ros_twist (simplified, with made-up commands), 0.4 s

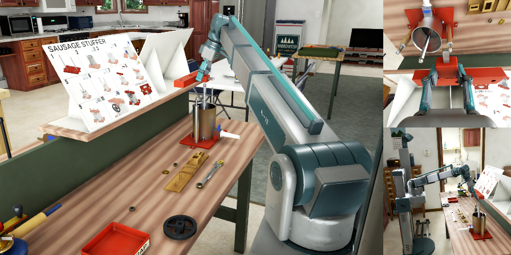R 571 -628 315, 36 -1 -93, 1 100 0, 40. Base. Camera 48 573 603, 40 -84 -37, -90 -43 0

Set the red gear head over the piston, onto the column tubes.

twist: {linear: {x: -0.033, y: -0.192, z: -0.032}, angular: {x: 0.00, y: 0.00, z: 0.00}}
gripper: {position: 0.030}
cmd_vel: {linear: {x: 0.000, y: 0.000}, angular: {z: 0.000}}
